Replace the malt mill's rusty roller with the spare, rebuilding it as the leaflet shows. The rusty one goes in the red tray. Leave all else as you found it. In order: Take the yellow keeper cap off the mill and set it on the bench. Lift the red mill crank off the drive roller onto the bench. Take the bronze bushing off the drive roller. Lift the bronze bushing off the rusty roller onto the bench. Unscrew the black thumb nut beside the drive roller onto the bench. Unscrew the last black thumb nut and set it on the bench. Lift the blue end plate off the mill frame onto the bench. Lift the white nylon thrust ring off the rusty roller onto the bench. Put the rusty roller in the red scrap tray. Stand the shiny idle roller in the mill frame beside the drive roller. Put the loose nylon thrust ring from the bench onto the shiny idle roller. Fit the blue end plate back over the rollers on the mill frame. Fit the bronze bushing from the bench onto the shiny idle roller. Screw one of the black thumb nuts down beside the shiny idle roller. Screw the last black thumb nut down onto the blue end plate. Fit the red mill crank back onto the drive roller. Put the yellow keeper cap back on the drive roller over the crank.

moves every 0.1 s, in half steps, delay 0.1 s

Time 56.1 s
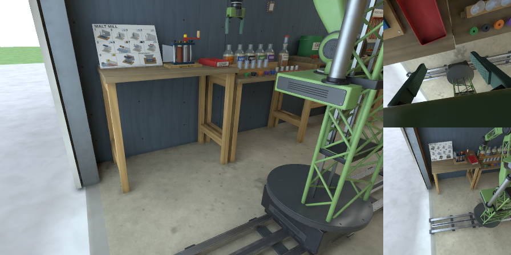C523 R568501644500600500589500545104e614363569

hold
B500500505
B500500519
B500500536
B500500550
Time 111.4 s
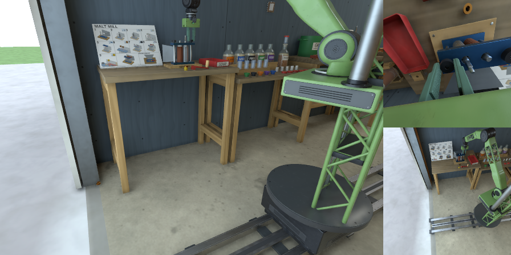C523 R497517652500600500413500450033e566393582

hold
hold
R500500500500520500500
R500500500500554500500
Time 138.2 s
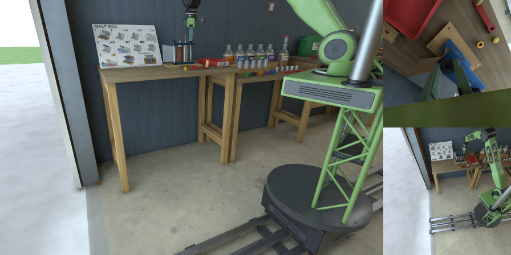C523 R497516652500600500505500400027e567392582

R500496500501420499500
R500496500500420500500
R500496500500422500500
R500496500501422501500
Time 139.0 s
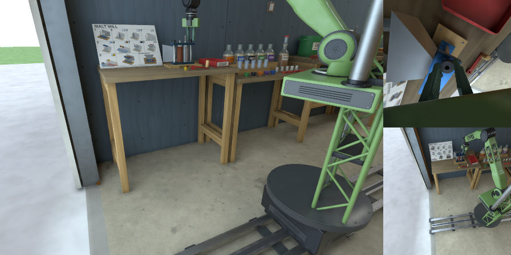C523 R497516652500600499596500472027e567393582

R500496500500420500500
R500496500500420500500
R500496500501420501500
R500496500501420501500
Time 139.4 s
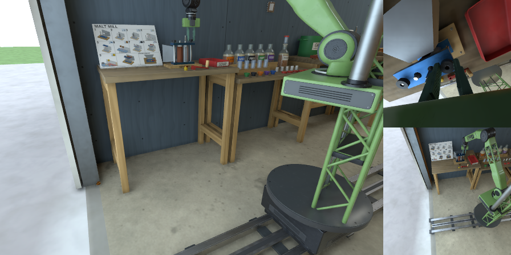C523 R497516652500600500595500532027e566393582

R501496499500422500500
R501496499500422500500
R501496499500420500500
R501496499500420500500
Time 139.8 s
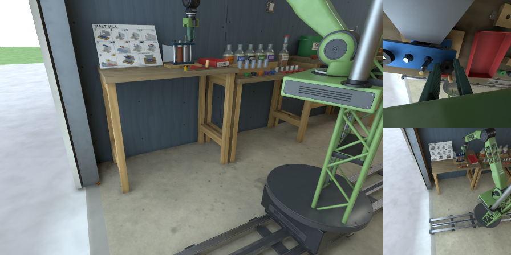C523 R497516652500600500559500581027e566393582

R501496499500420500500
R501496499500420500500
R501496499500420500500
R500496500500420500500
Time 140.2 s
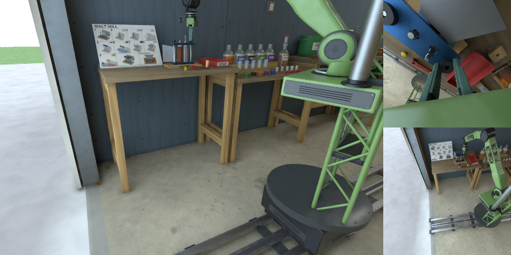C523 R497516652500600500501500600027e566392582

R500496500500420500500
R500496500500420500500
R500496500500422500500
R500496500500422500500
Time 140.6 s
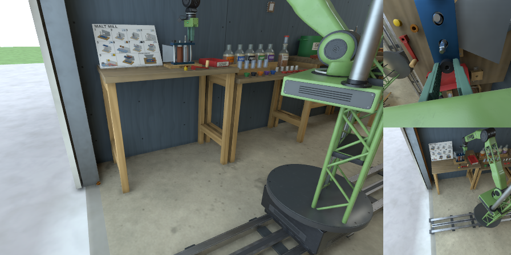C523 R497516652500600500443500582027e566393582

R501496501500420500500
R501496501500420500500
R500498500500420500500
R500500500500434500500
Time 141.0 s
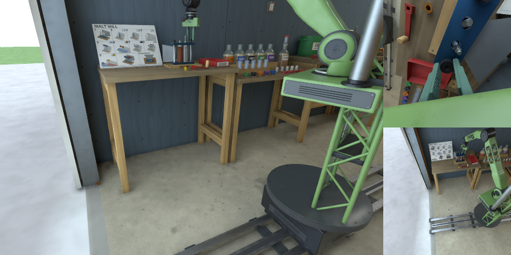C523 R497516652500600500406500535027e567392582

R500500500500464500500
hold
hold
R500484500500506500500
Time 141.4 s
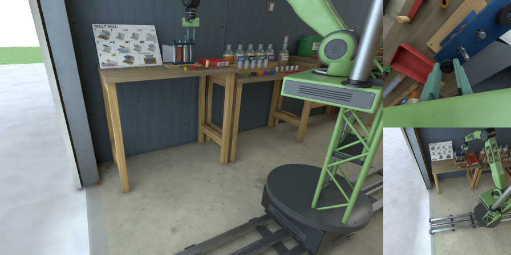C523 R497516652500600500400500504027e567392582

R500466500500510500500
R501460499500520500500
R502468496500532500500
R508482488500536500500
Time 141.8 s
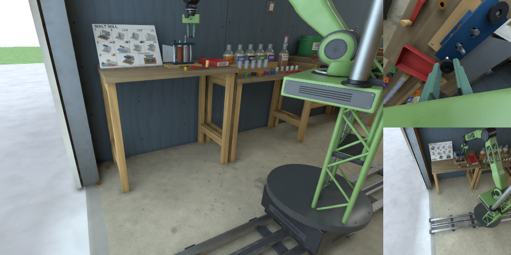C523 R497510652500600500401500512027e568390580

R514490476500536500500
R517496471500538500500
R517498471500538500500
R518500470499536499500
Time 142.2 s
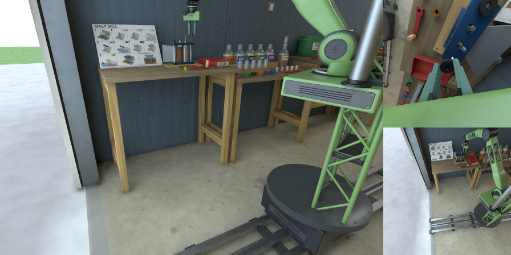C523 R499507648500600500408500540027e571386577

R518500470499536499500
R518500470500536500500
R517502471500536500500
R515502472500536500500
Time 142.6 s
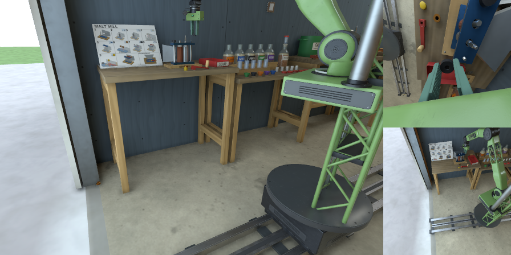C523 R503507641500600500423500564027e573382573

R515506475500536500500
R515508475500538500500
R512512478499538499500
R511514482499536499500
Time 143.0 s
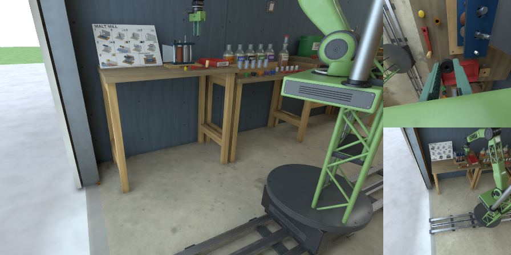C523 R507508635500600500445500583027e575379569

R511516485500536500500
R509516486500536500500
R506520486500536500500
R505524490500536500500
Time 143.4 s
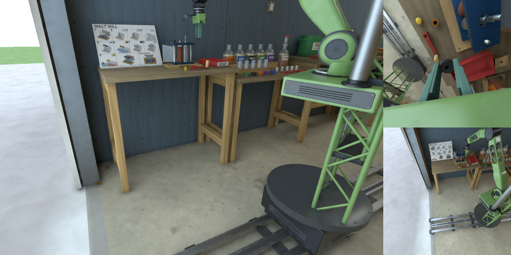C523 R509512631500600500470500596027e576378568

R506526492500536500500
R503528494500536500500
R502532496500536500500
R501534499500538500500
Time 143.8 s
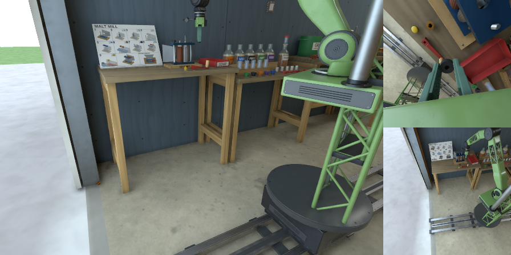C523 R510518629500600500498500600027e574379569

R500534500500538500500
R500534500500536500500
R500534500501536501500
R500536500500536500500
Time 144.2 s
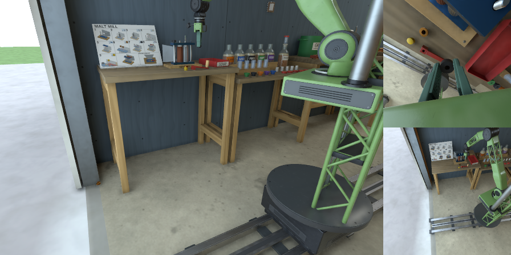C523 R510525629501600500527500596027e571383572

R500536500500536500500
R500536500500536500500
R500534500500536500500
R500536500500536500500
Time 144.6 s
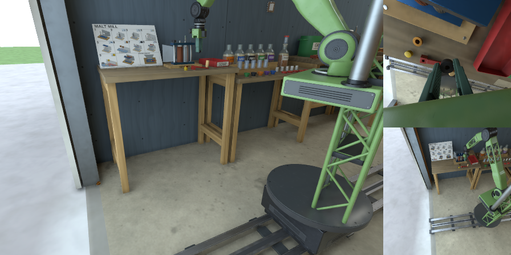C523 R510533629500600500553500585027e568386574

R500536500500536500500
R500532500501538501500
R500534500500538500500
R500536500499536501500
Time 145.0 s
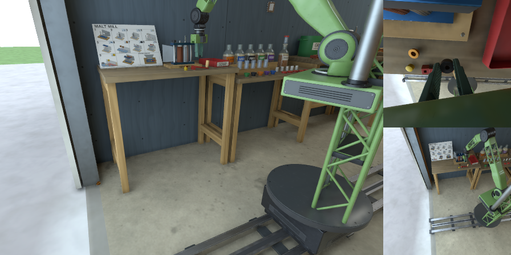C523 R510541629500600500575500566027e565390577

R500538500500534500500
R503542500500524500500
R500548500500512500500
R500544500500506500500
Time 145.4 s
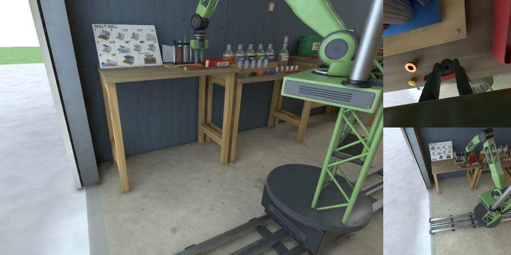C523 R510550629500600500589500546027e562395581

R499528501
R500512500
R500504500
hold
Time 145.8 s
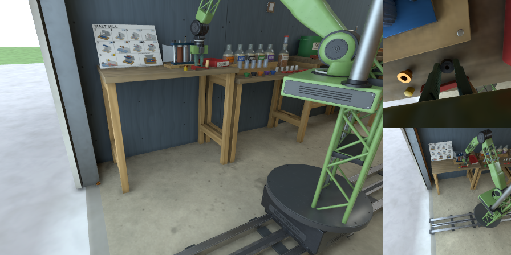C523 R510557629500600500590500544027e559399583

hold
R500500500500500500510
R500500500500500500509
hold
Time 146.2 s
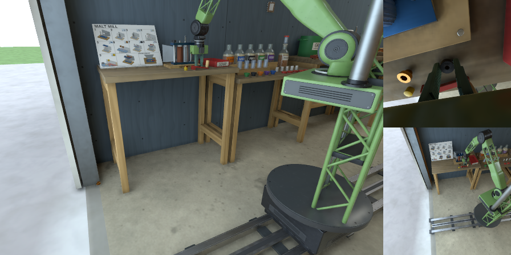C523 R510557629500600500590500544032e559399583

hold
R500496500
R500476500
R500452500
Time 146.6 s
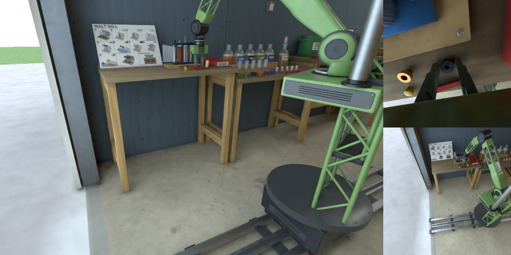C523 R510556629500600500590500544036e559399583

R497426500
R494410503
R489400502
R480400505
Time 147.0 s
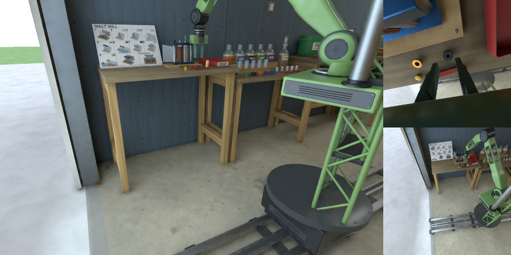C523 R509538630500600500590500544036e565390578

R466406507
R454412509
R439422513
R427434515
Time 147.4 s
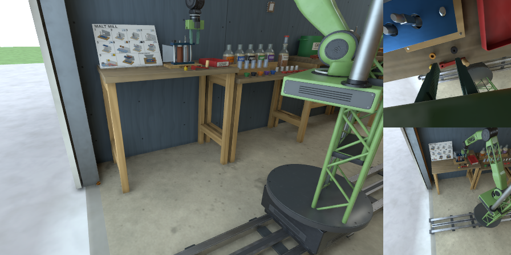C523 R501518631500600500590500544036e569383571

R416454518
R407466520
R401482523
R406500522
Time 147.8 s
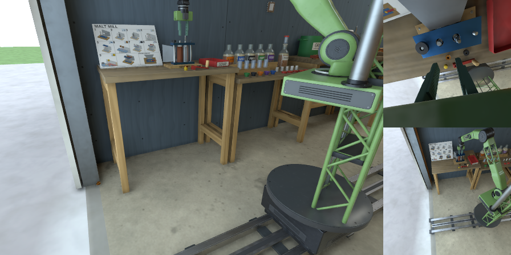C523 R482507636500600500590500544036e562388571

R433528516
R463550507
R484550504
R496536501
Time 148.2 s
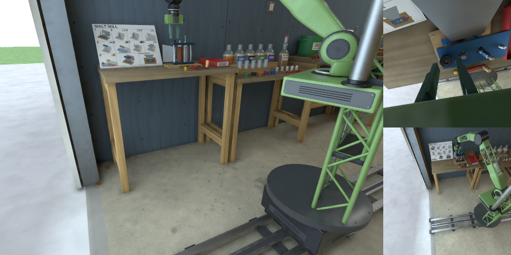C523 R469514638501600500590500544036e552399574

R500516500
hold
hold
hold
R500500500500500500464
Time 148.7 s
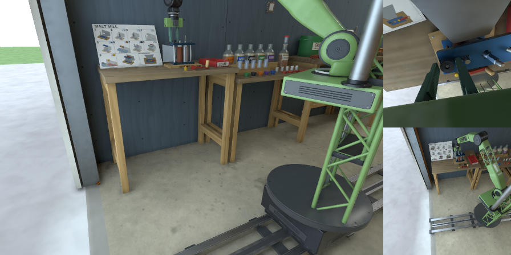C523 R469517638500600500590500544036e550401575

hold
hold
R500500500
hold
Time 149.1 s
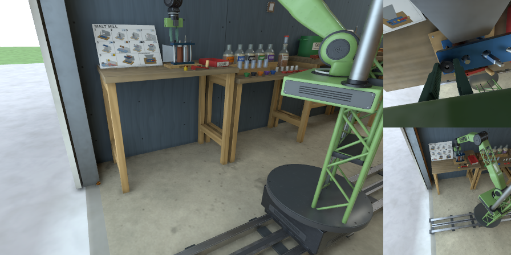C523 R469517639500600500590500544027e550401575

hold
R500500500500482500500
R500500500500448500500
R500500500500424500500
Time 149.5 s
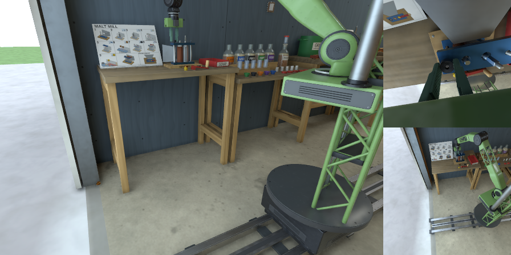C523 R469517639500600500585500553027e550401575

R500500500500420500500
R500500500500420500500
R500500500500420500500
R500500500500420500500
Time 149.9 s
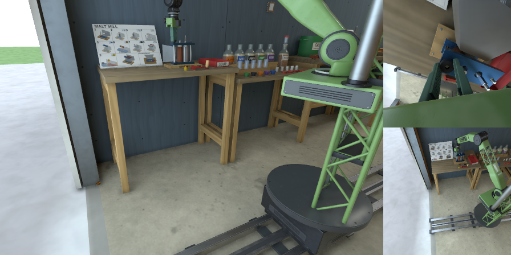C523 R469517639500600500538500592027e550401575

R500500500500420500500
R500500500500420500500
R500500500500420500500
R500500500500420500500
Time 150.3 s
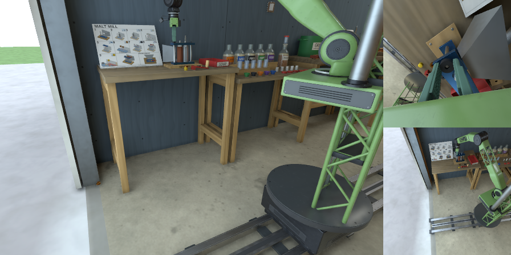C523 R469517639500600500478500597027e550401575

R500500500500420500500
R500500500500420500500
R500500500500420500500
R500500500500420500500
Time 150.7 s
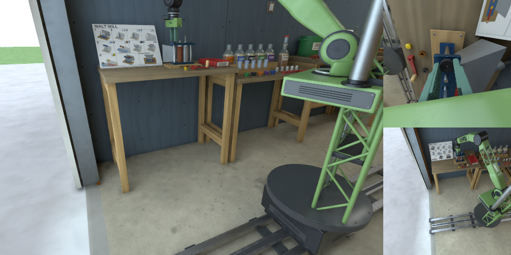C523 R469517639500600500425500566027e550401575

R500500500500420500500
R500500500500420500500
R500500500500420500500
R500500500500420500500
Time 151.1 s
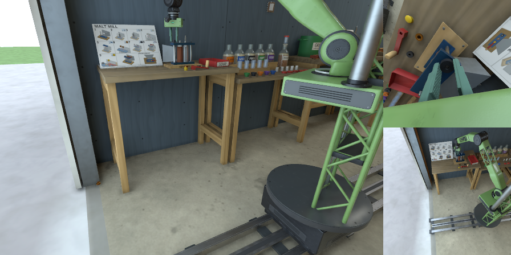C523 R469517639500600500401500511027e550401575

R500500500500420500500
R500500500500420500500
R500500500500424500500
R500500500500452500500
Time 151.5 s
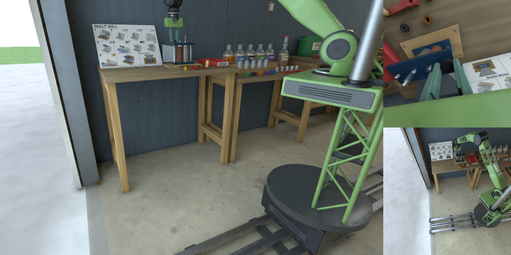C523 R469517639500600500412500452027e550401575

R500500500500482500500
hold
hold
R500500500500502500510
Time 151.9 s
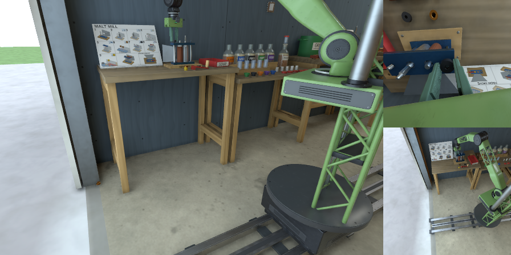C523 R469517639500600500421500439027e550401575

R500500500500502500506
R500500500500500500500
hold
R500500500500504500500
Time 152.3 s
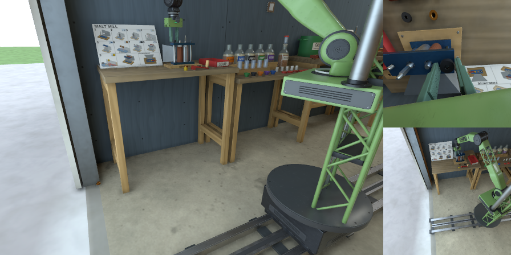C523 R469517638500600500420500439033e550401575

R500500500500530500500
R500500500500562500500
R500500500500576500500
R500500500500578500500
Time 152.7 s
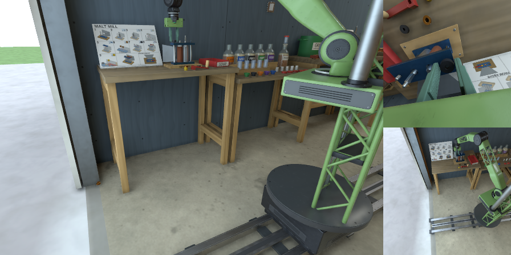C523 R469517638500600500405500467033e550401575

R500500500500580500500
R500500500500580500500
R500500500500578500500
R500500500500578500500
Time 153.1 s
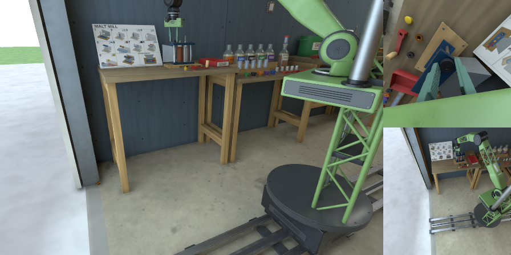C523 R469517639500600500404500528033e550401575

R500500500500578500500
R500500500500580500500
R500500500500580500500
R500500500500578500500
